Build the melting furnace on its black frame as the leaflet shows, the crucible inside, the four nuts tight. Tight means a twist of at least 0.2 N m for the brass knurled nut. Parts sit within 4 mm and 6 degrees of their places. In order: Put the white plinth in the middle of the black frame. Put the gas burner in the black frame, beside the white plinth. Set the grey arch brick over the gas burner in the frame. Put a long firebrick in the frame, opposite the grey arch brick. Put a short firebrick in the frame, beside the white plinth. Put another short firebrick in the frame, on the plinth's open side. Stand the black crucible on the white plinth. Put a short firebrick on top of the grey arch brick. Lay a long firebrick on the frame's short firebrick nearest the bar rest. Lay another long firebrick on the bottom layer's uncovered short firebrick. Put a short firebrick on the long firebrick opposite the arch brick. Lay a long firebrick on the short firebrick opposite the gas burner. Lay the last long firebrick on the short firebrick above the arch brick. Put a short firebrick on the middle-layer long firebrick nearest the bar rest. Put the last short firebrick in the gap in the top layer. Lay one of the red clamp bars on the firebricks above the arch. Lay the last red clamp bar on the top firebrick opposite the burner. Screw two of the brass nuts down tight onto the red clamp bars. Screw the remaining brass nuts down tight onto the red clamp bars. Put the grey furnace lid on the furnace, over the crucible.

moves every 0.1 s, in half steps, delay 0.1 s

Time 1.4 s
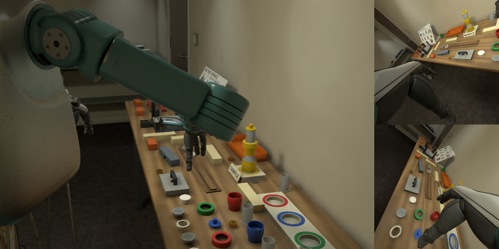C519 R506623515500600500528500596096t515488623i521606624m504606625e515558422 L419609524500600500472500404096t515512623i521394624m504394625e348552535

hold
R500488500
R500466500
R500440500
R500420500
R500412500
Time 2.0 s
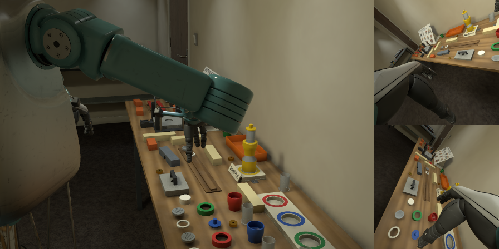C519 R506612515500600500528500596096t515488623i521606624m504606625e518552422 L419609524500600500472500404096t515512623i521394624m504394625e348552535

R500414500
R500428500
R500444500
R500464500
hold
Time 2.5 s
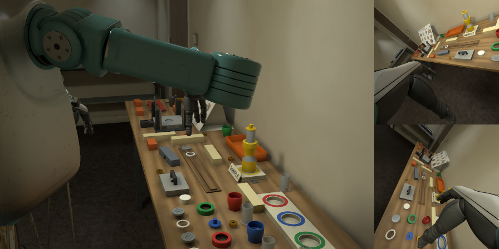C519 R506595515500600500528500596096t515488623i521606624m504606625e521542422 L419609524500600500472500404096t515512623i521394624m504394625e348552535

hold
hold
R501504502 L500502500e499508498
R498510501e501510502 L500510500e493532493
R498520501e501520502 L500520500e490554490
R500530500e500528500 L500530500e491566487
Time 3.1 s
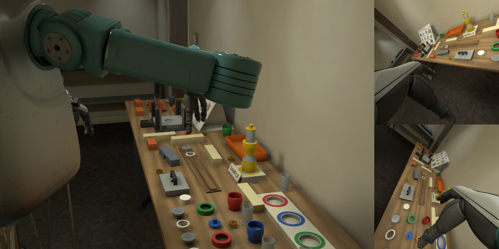C519 R506596515500600500528500596096t515488623i521606624m504606625e521544422 L419610524500600500472500404096t515512623i521394624m504394625e347558534

R500538500e500536500 L500538500e491572487
R500546500e500540500 L500546500e492578486
R500554500e501546502 L500556500e491582484
R500548500e501542502 L500550500e493574487
R500542500e501538502 L500542500e497564492
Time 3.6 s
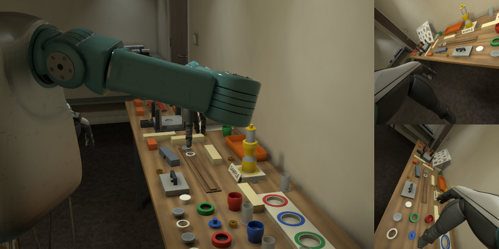C519 R506608515500600500528500596096t515488623i521606624m504606625e521555422 L419622524500600500472500404096t515512623i521394624m504394625e345578530

R500542500e502536503 L500542500e497564492
R500546500e502538503 L500546500e497566492
R500546500e502538503 L500546500e499564491
R501542502e502534503 L500542500e500560493
R500542500e502534503 L500542500e500560493
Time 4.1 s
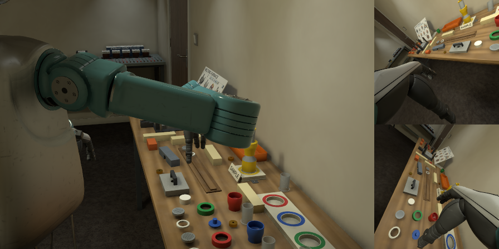C519 R506620515500600500528500596096t515488623i521606624m504606625e522565423 L419634524500600500472500404096t515512623i521394624m504394625e344595528

R500542500e504532502 L500542500e501560494
R500544500e504532502 L500544500e500562493
R500540500e505530504 L500542500e501560494
R500542500e505528504 L500542500e503560493
R500544500e504528505 L500544500e501562492
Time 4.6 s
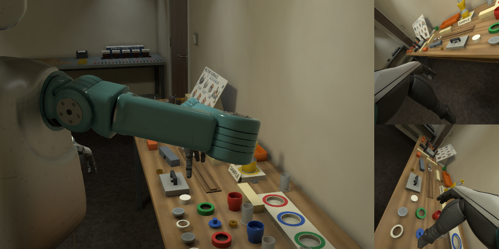C519 R506631516500600500528500596096t515488623i521606624m504606625e523573423 L419645524500600500472500404096t515512623i521394624m504394625e344611527

R500544500e504528505 L500544500e501562492
R500544500e505524506 L500542500e501562492
R500544500e505522506 L502544499e503562490
R500542500e505520506 L500542500e503560490
R502540499e506516508 L500542500e503560490
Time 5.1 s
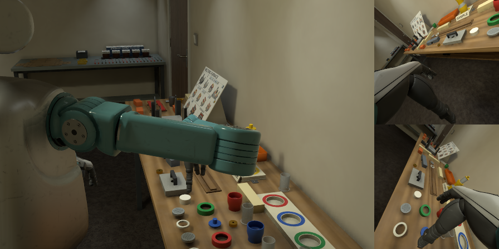C519 R506643516500600500528500596096t515488623i521606624m504606625e524579425 L419657524500600500472500404096t515512623i521394624m504394625e345627524

R500540500e504514509 L500542500e502562489
R500542500e505512511 L500542500e502564486
R500542500e504510512 L500540500e503564483
R500534500e503506510 L500534500e505562484
R499526498e501498512 L500526500e509560486
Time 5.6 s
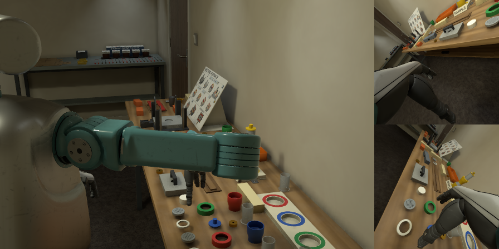C519 R506653515500600500528500596096t515488623i521606624m504606625e525582427 L419667524500600500472500404096t515512623i521394624m504394625e346644521

R500514500e500496507 L500516500e508546480
Le502526479
L499502498
hold
hold
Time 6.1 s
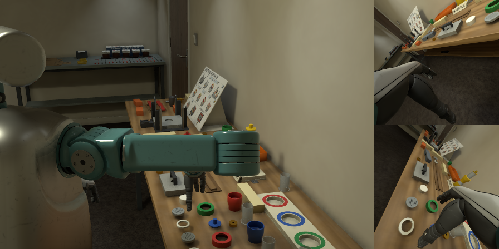C519 R505656515500600500528500596096t515488623i521606624m504606625e525582428 L419670524501600500472500404096t515512623i521394624m504394625e346650517

hold
hold
R498484511500506500500t500505501i500495501m500494500
R496464525500512500500t500511501i500489501m500489500
R493450542500518500500t500511501i500488501m500488500e497626520
